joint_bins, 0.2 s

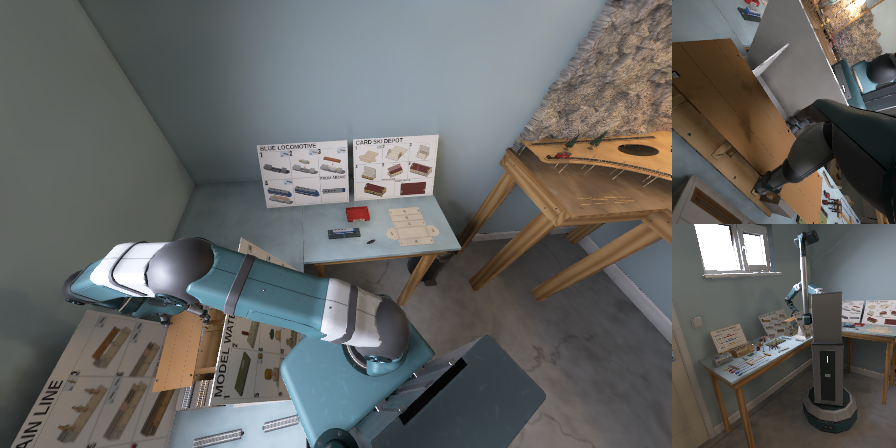R joints -49 58 65 96 158, 393 388 178, -21 10 -97, -39 -92 -2, 88, tips 15 -5 124, 21 99 126, 4 97 126. Torso joints 772. Base. Camera 4 133 858, 53 -34 -78, -54 -84 0

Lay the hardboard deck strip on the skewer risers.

128 138 127 119 130 194 128 128 128 128 128 128 128 128 128 128 128 128 128
